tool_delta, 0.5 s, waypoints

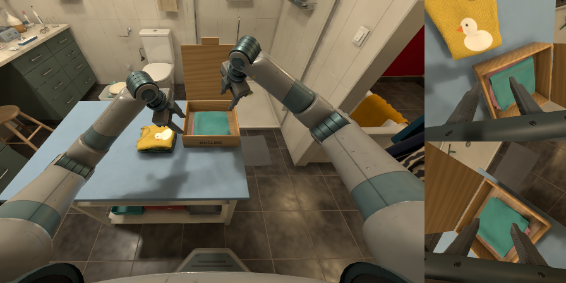R 65 425 591, -10 89 44, 43 43 -79, 68. L -134 489 507, 24 90 36, 7 -39 92, 62. Base. Head 0 50. Camera 637, 0 77 64, 100 0 0

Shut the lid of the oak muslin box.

R508428464508518464512 L524478473496500501508 B499500500
